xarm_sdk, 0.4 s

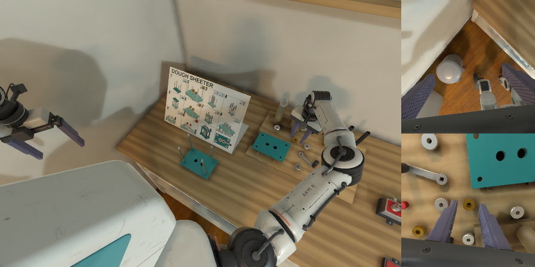R 405 -678 52, 0 0 -100, 91 42 0, 41. L 509 222 348, 0 0 -100, 0 -100 0, 128. Base. Camera 44 -180 890, 54 -8 -84, -30 -95 -10
right.set_servo_cartesian([405.4, -678.3, 51.9, 179.9, 0.1, 114.8])
right.set_gripper_position(273)
left.set_servo_cartesian([508.7, 222.5, 348.4, 180.0, 0.0, 0.0])
left.set_gripper_position(850)
base.move(0.0, 0.0, 0.0)

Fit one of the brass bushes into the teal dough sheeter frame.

right.set_servo_cartesian([407.4, -677.5, 33.9, 180.0, 0.1, 114.8])
left.set_servo_cartesian([508.8, 222.4, 348.4, 180.0, 0.0, 0.0])
base.move(-0.1, 0.0, 0.0)
